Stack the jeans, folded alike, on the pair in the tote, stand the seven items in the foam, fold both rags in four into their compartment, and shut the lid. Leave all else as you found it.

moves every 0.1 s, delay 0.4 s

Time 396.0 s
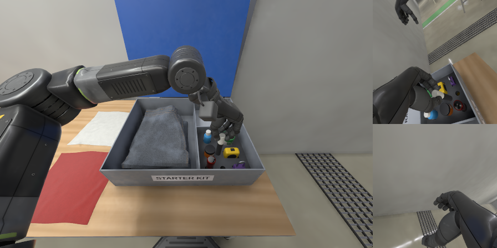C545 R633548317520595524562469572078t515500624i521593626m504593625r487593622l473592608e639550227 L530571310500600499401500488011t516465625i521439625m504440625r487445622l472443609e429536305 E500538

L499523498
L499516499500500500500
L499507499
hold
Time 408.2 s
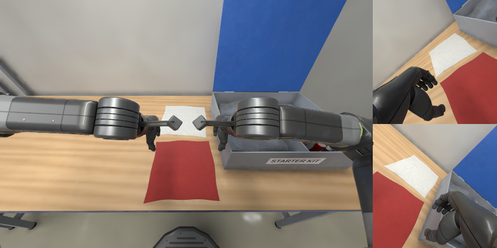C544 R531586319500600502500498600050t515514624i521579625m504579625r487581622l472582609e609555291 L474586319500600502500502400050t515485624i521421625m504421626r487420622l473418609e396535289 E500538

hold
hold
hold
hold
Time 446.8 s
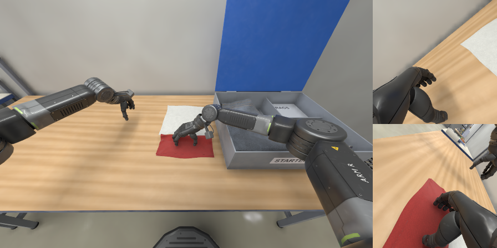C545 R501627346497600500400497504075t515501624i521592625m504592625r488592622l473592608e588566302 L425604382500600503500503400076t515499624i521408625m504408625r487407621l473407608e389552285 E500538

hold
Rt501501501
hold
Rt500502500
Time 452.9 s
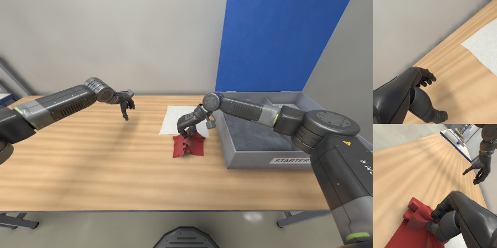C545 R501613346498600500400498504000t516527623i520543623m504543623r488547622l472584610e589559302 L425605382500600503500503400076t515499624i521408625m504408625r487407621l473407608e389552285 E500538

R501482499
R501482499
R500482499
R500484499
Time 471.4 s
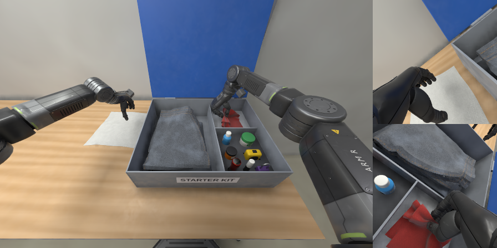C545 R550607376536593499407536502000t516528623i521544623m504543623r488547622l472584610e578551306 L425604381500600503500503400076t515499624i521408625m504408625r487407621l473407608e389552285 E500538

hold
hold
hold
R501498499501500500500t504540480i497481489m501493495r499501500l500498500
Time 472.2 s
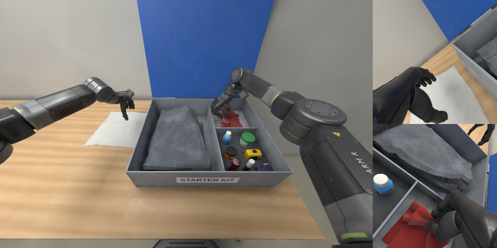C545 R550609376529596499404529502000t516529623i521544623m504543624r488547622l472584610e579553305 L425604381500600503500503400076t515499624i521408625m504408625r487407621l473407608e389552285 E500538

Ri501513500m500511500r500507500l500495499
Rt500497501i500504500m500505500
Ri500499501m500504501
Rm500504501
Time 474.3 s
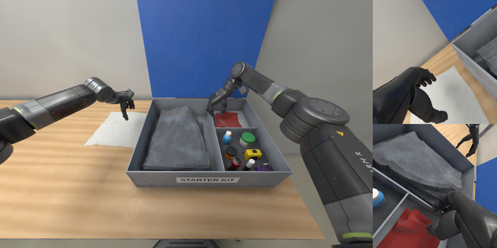C545 R543602376518598500402518502028t515525625i521568626m504568625r487569622l472570609e579552305 L425604382500600503500503400076t515499624i521408625m504408625r487407621l473407608e389552285 E500538

R502489498m500497499
R501490498e497492500
R501491498
R501492498
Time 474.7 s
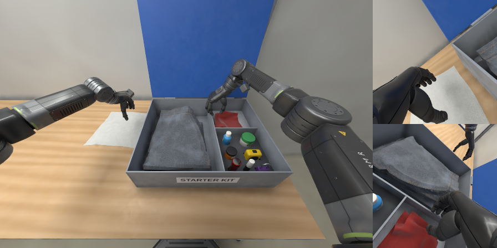C545 R541599376515599500401515502031t515524625i521569626m504572626r487570622l472572609e580551305 L425604381500600503500503400076t515499624i521408625m504408625r487407621l473407608e389552285 E500538

R501494498
hold
hold
hold
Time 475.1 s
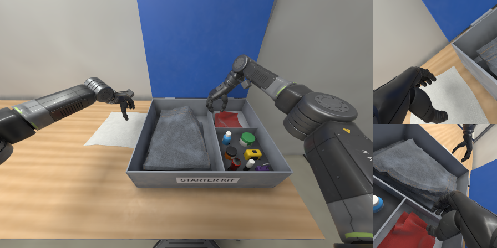C545 R541596375515599500401515502030t515524625i521569626m504569625r487570622l472572609e580549305 L425604382500600503500503400076t515499624i521408625m504408625r487407621l473407608e389552285 E500538

R501499499500501501500t500506500i500494500m500495500r500494500l500495500
R502500500501503501500
R504501501501506502500t500506500i500493500m500495500r500494500l500495500
R506502502500507502500t500505500i500493500m500495500r500494500l500495500
R506502503500509503500t500505500i500493500m500495500r500494500l500495500
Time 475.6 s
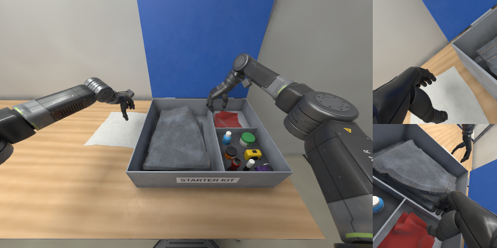C545 R541595375515599500401515502030t515524625i521569626m504569625r487570622l472572609e580548305 L425604382500600503500503400076t515499624i521408625m504408625r487407621l473407608e389552285 E500538

R506502504501510503500t500505500i500493500m500495500r500494500l501495500
R506503504501511503500t500506500i500493500m500495500r500494499l501495500
R505503503501511503500t500506500i500493500m500495500r500494500l500495500
R506503503501511503500t500506500m500495500r500494500l500496500
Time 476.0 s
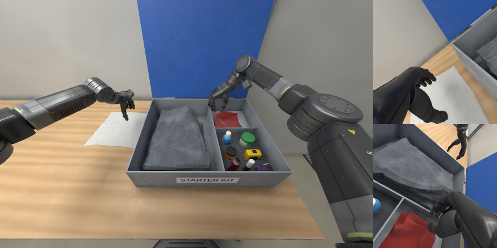C545 R543595377512599499401512510015t515532625i521560626m504562625r487562622l472565609e582549304 L425604382500600503500503400076t515499624i521408625m504408625r487407621l473407608e389552285 E500538

R506503502501511503500t500506500m500495500l500495500
R505504502501511503500t500503499i500498499m500499500l500495500
R504505502501510503500t500507498i500497499m500499499
R504504502501509502500t500506498i500498499
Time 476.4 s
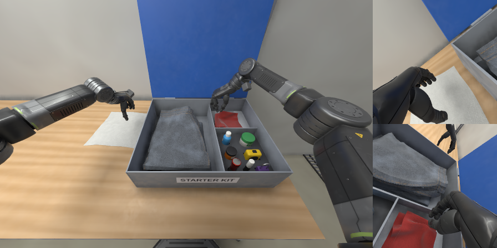C545 R545597379508600498404508525001t515538625i521553626m504556625r487554622l472558609e587550303 L425604382500600503500503400076t515499624i521408625m504408625r487407621l473407608e389552285 E500538

R504504502501508502500t501507498i500498499
R504505502501507501500
R503506502501507501500t501506498
R503506501501507501500t501505498i499499499e505500498
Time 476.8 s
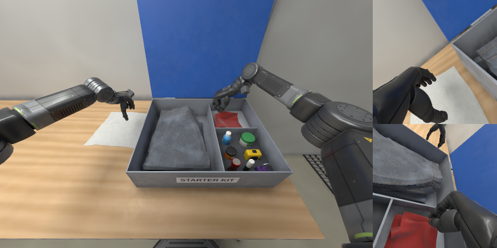C545 R546599380504600499408504539000t514540625i521549625m504553625r487551622l472553609e592552301 L425604382500600503500503400076t515499624i521408625m504408625r487407621l473407608e389552285 E500538

R503506501501506501500i500500499
R503506501501506501500
R503506501501506501500
R503506500500505501500
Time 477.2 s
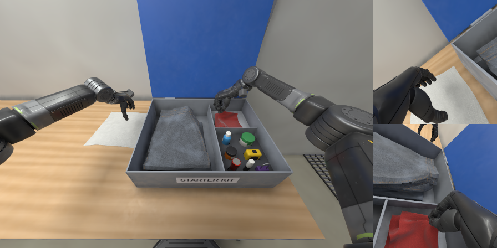C545 R547602381502600499413502549000t514541625i521549625m504553625r487551622l472553609e594554300 L425604382500600503500503400076t515499624i521408625m504408625r487407621l473407608e389552285 E500538

R503506500500503501500
R503507500
R504506500i500497499r500496500l500497500
R504506499t503523490i499488494m500495498l500496500
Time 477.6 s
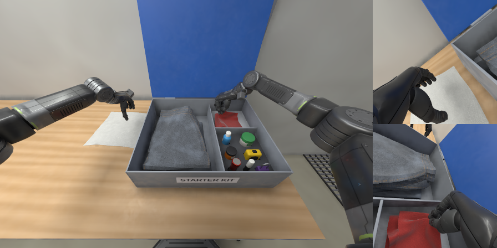C545 R548604382500600500417500556000t514540625i521549625m504553625r487551622l472553609e597554298 L425604382500600503500503400076t515499624i521408625m504408625r487407621l473407608e389552285 E500538

R503506499t506539477i497479488m500490495
R503506499t509547468i495475485m501488494
R504505499t509541472i495480488
R505505499t509537474i496480488m500487493
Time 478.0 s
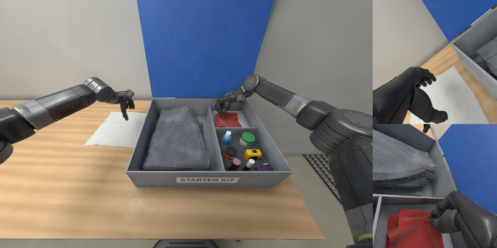C545 R550607383500600500418500558000t514540624i522548625m504553625r487550622l472552609e597556298 L425604382500600503500503400076t515499624i521408625m504408625r487407621l473407608e389552285 E500538

R506505499i497479487m496484491
R506504499i496478486
R507503499
R507501499i497479487
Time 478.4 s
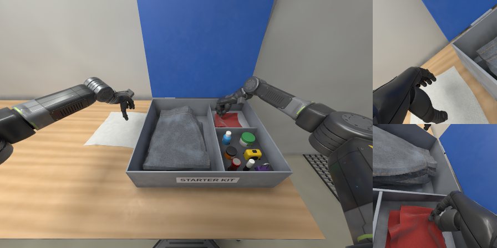C545 R551610383500600500418500558000t513552620i521544623m509557627r487547622l472549609e598557298 L425604382500600503500503400076t515499624i521408625m504408625r487407621l473407608e389552285 E500538

R507500499
R507500499
R507500499
R505499499
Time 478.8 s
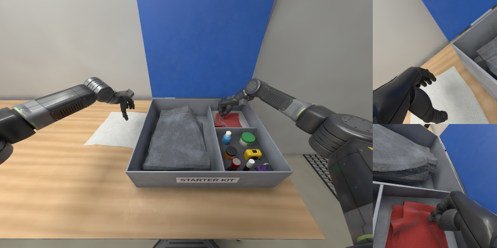C545 R553612383500600500418500558000t512555619i521542622m501553625r487547622l472549609e598558297 L425604382500600503500503400076t515499624i521408625m504408625r487407621l473407608e389552285 E500538

R503499499t510532476
hold
hold
Rm504487493
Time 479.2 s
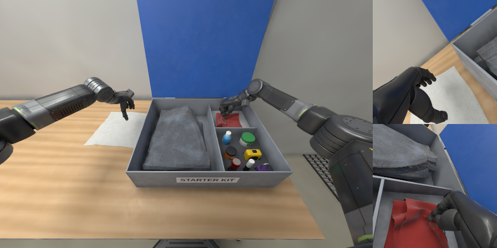C545 R556613383500600500418500558000t512555619i521543623m501553625r487547622l472549609e599559297 L425604382500600503500503400076t515499624i521408625m504408625r487407621l473407608e389552285 E500538

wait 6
R501495499
R501491499
R502486499
R501484499t510530478
R501482498500503500500t507517488i498489493m503493495r500505500l499505501e502488499
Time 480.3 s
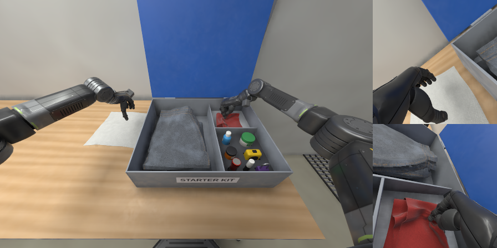C545 R556613383500600500418500558000t512557618i521543623m501553625r487547622l472549609e599559297 L425604382500600503500503400076t515499624i521408625m504408625r487407621l473407608e389552285 E500538

R500482497500507500500t504490502i500511502m502504499r500514501l499513501
R500481495500509500500t503470506i501519502m503515501r500517500l500520500
R499482494500509500500t502469506i500523503m502512500
R499482492500508500500t502470507i501522504m502512501r500510499
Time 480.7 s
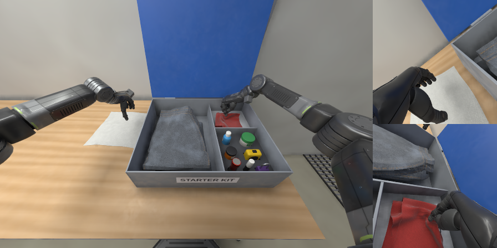C545 R557607383500600500418500558000t512557618i521543623m501553625r487547622l472549609e599557297 L425604382500600503500503400076t515499624i521408625m504408625r487407621l473407608e389552285 E500538

R499483491500508500500i500514501r500507500l501505500
R498484489500508500500i500505500l501503500
R497484489500508500500t501499500
R498488491500506500500
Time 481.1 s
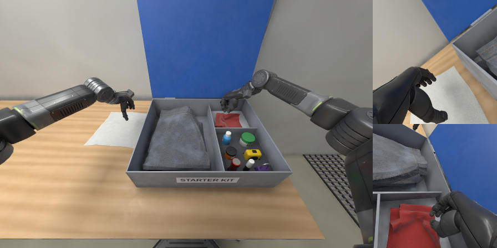C545 R557601382500600500426500567016t514533623i521561625m504566625r487564622l472568609e603552295 L425604382500600503500503400076t515499624i521408625m504408625r487407621l473407608e389552285 E500538

R499491493500504500500
R500495496500502500500
hold
hold
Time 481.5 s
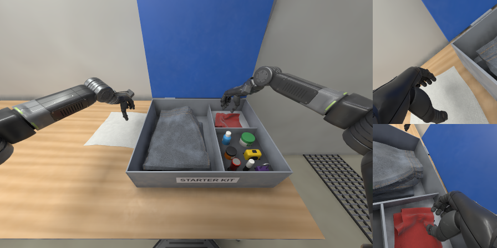C545 R556595378500600500433500574030t515524625i521569625m504569625r487570622l473572609e607547291 L425604382500600503500503400076t515499624i521408625m504408625r487407621l473407608e389552285 E500538

hold
R495496499500502500500t500495500i500505500m500505500r500505500l500505500
R489492499500504500500t500490500i500510500m500510500r500510500l500510500
R481488498500507500500e492487504
R475486498500510500500t500499500i499500500m500500499r500500499l500500499
R469486499500512500500t500497500i500502500m500502500r500502500l500502500
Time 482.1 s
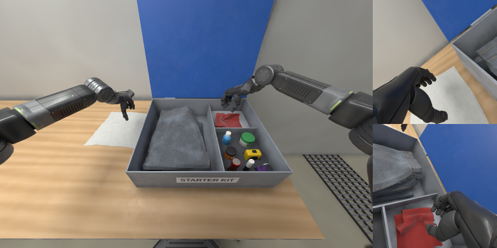C545 R556593377500600500436500577030t515524624i521570625m504570625r487570622l473572609e609546290 L425604382500600503500503400076t515499624i521408625m504408625r487407621l473407608e389552285 E500538

R463490499500513500500t500492500i500507500m500507500r500507500l500508500
R459493500501512500500t500486500i500514500m500514500r500514500l501511500
R457496500501512500500e471487514
R455497500501512500500l500503499e466487515
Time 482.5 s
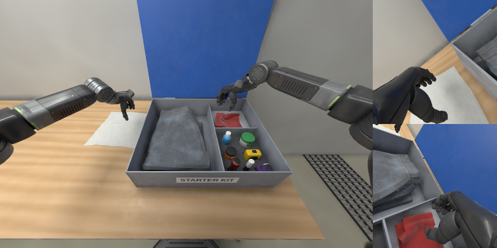C545 R549589376500600500443500582047t515516624i521578625m504578625r487578622l473580609e606541291 L425604382500600503500503400076t515499624i521408625m504408625r487407621l473407608e389552285 E500538

R454497500500512501500l499503499e462488515
R452496500501512501500
R453498500501512500500
R453499500501513500500
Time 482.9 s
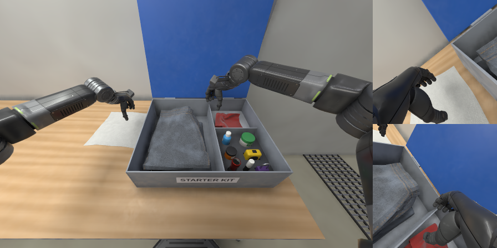C545 R535587377500600500457500590065t515507625i521587626m504587625r487587622l473589609e596536296 L425604382500600503500503400076t515499624i521408625m504408625r487407621l473407608e389552285 E500538

R453498501501513501500e452496509
R455499500501511501500e451498507
R456500500501510500500e449499504
R461500500501509500500e452502502
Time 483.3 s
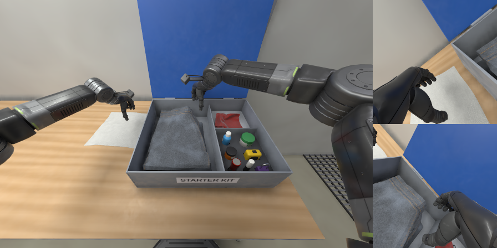C545 R513586377500600501475499597072t515503624i521590626m504590625r487591621l472592608e581532302 L425605382500600503500503400076t515499624i521408625m504408625r487407621l473407608e389552285 E500538

R467500499501508500500e460511502
R477500499501506500500e471514502
R485501499
R493500499501502500500
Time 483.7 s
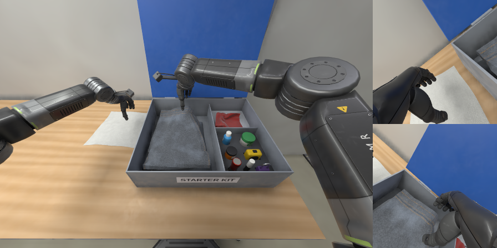C545 R494586378500600502491498600072t515503624i521590626m504590625r487591621l472592608e561530305 L425604381500600503500503400076t515499624i521408625m504408625r487407621l473407608e389552285 E500538

hold
hold
hold
hold
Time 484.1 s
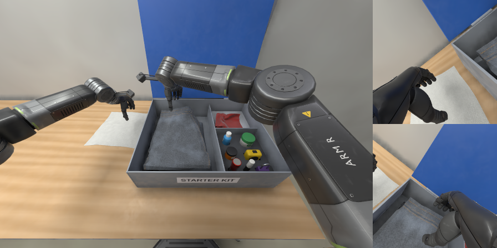C545 R484587378500600503499497600072t515503624i521590626m504590625r487591621l472592608e549534305 L426605382500600503500503400076t515499624i521408625m504408625r487407621l473407608e390552285 E500538

R501499499
B500503500
B500512500
B500524500
B500536500
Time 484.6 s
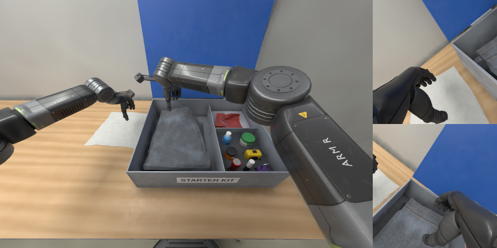C545 R483587378500600503501497600072t515503624i521590626m504590625r487591621l472592608e548534305 L426605382500600503500503400076t515499624i521408625m504408625r487407621l473407608e389552285 E500538

B500546501
B500553501
R499499499500500500500 B500556501
B500554500
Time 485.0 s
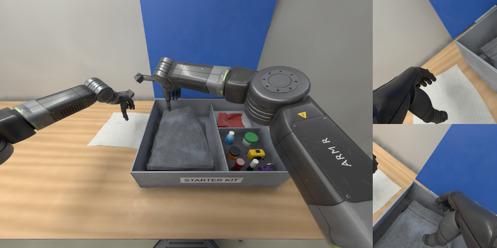C545 R482587378500600503501497600072t515503624i521590626m504590625r487591621l472592608e547535305 L425604382500600503500503400076t515499624i521408625m504408625r487407621l473407608e389552285 E500538

B500549500
B500542500
B500531501
B500519501
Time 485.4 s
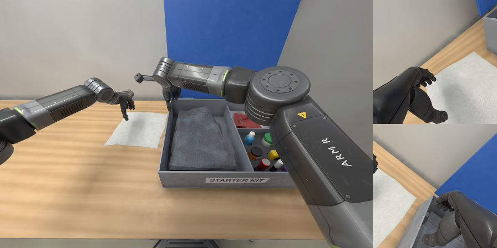C545 R482587378500600503500497600072t515503624i521590626m504590625r487591621l472592608e551535305 L426605382501600503500503400076t515499624i521408625m504408625r487407621l473407608e393552285 E500538

hold
hold
hold
hold
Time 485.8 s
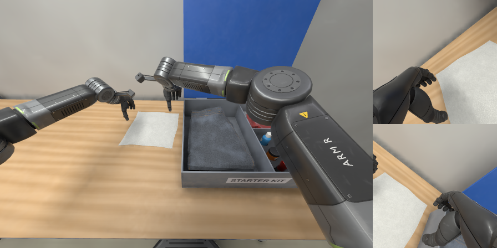C545 R484587378501600503501497600072t515503624i521590626m504590625r487591621l472592608e551534305 L427605382501600503500503400076t515499624i521408625m504408625r487407621l473407608e392552286 E500538

hold
hold
hold
hold
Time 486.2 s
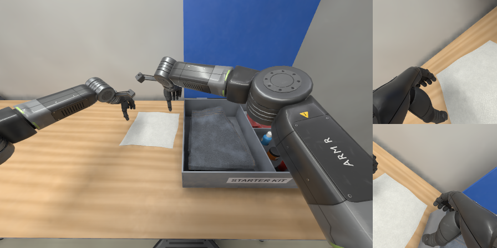C545 R483587379500600503501497600072t515503624i521590626m504590625r487591621l472592608e548534305 L426604382500600503499503400076t515499624i521408625m504408625r487407621l473407608e389552286 E500538

hold
hold
R501505498 L501502499t500498500i500501500m500501500r500502500l499501500
R500512498500501500500e499512502 L500506499500501500500t500495500i500502500
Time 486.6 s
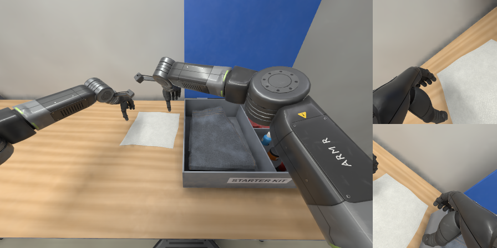C545 R482587378500600503500497600072t515503624i521590626m504590625r487591621l472592608e548535305 L426605382501600503500503400076t515499624i521408625m504408625r487407621l473407608e390552285 E500538

R500521499e499522504 L500511499t501489500i500505500m500503500
R500526499500502500500e500529504 L500513499500501500500t500499500i500501500m500501500
R501530498e499534505 L501516499500502500500t500503500
R500532498500502500500e500536502 L501517499
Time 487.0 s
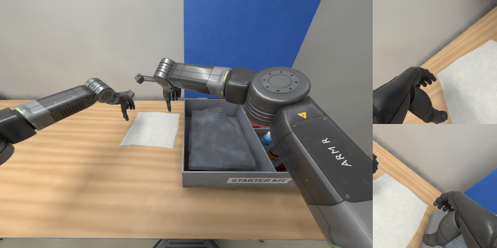C545 R482588378500600503501497600072t515503624i521590626m504590625r487591621l472592608e548535306 L426605382500600503500503400076t515499624i521408625m504408625r487407621l473407608e389552285 E500538

R500532498e498533501 L501517499501502500500
R500533498500502500500e496528499 L500516499501502500500
R500532498501502500500e495528499 L500516499500502501500
R499532498e494527498 L500516499
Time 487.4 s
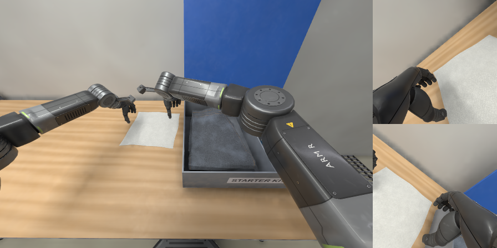C545 R482600378500600503503497600072t515503624i521590626m504590625r487591621l472592608e548545307 L425612382501600502497502400070t515495624i521410625m504410625r487409621l473411609e390555285 E500538

R500531498500502500500 L501517499500502500500
R500527498 L501514500
R500522498 L501511499
R500515498 L501507499501501500500
